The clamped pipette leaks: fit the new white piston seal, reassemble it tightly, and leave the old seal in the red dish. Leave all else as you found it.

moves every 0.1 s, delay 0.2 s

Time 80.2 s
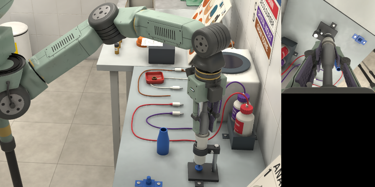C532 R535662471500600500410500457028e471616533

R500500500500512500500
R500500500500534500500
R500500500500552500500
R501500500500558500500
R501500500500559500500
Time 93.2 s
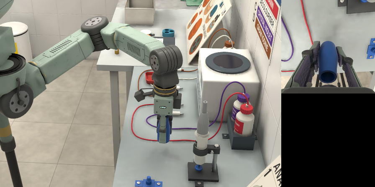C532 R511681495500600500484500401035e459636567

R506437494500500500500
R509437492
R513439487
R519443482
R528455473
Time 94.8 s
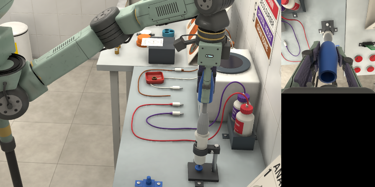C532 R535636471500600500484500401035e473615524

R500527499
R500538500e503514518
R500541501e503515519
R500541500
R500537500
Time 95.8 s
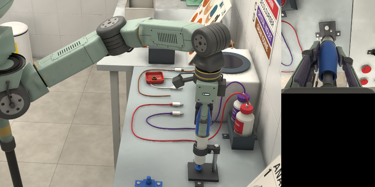C532 R535662471500600500484500401035e476626535

R501515500
hold
hold
hold
hold
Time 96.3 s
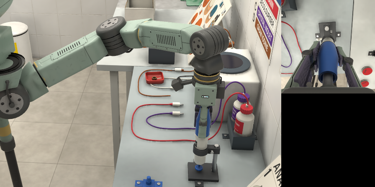C532 R535664471501600500484500401036e476627535

R500507500
R500503500
R500500500
R500498500
R500497500
hold
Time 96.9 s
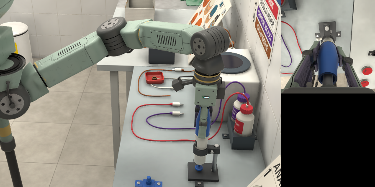C532 R535664471501600500484500401035e476627535

hold
R500498500
R500499500500500500520
R500500500
hold
hold
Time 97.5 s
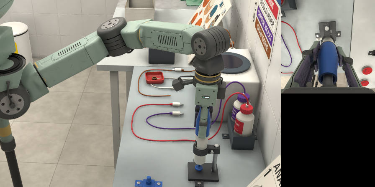C532 R535664471500600500484500401037e476627535

hold
R500500500
R500498500
R500488500
R500475500500500500524
R499461500
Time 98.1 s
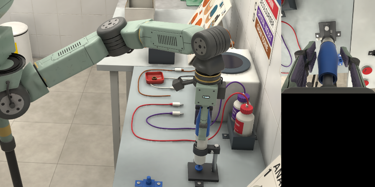C532 R535663471500600500484500401056e476626534

R496452500
R486451501
R474457504
R462472506
R455486508
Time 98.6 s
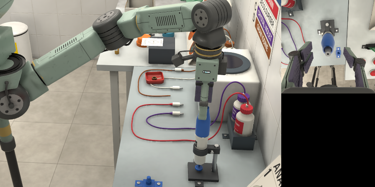C532 R533644472500600500484500401075e473618530

R460495507
R472499505e488495518
R485501502
hold
hold
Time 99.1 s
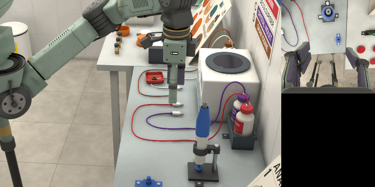C532 R514636475501600500484500401080e466613541

hold
hold
hold
hold
hold
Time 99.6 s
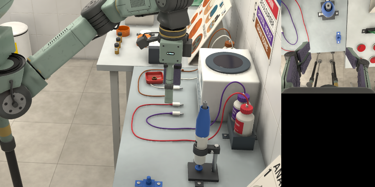C532 R513636475500600500484500401080e465612542

hold
hold
hold
hold
hold
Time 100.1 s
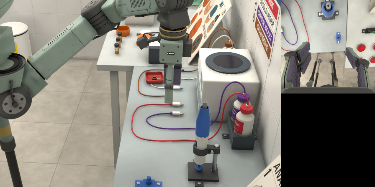C532 R513636475500600500484500401080e465612541

done
